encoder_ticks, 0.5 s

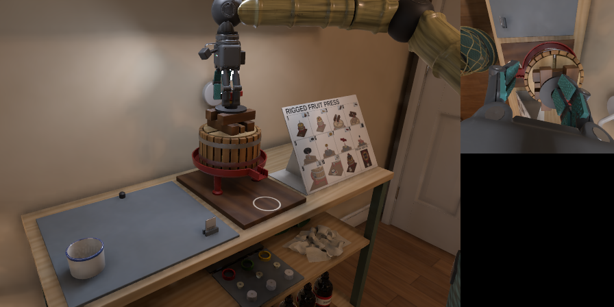R joints 125 36 64 85 118 89 -14, 818 -202 1063, 0 0 -100, 83 -55 0, 75. Torso joints 498. Camera 227 542 1274, 56 -74 -37, -79 -62 3
3471,2454,2772,3010,3392,3063,1884,75,498

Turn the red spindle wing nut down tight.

3456,2489,2771,2959,3363,3085,1698,75,498
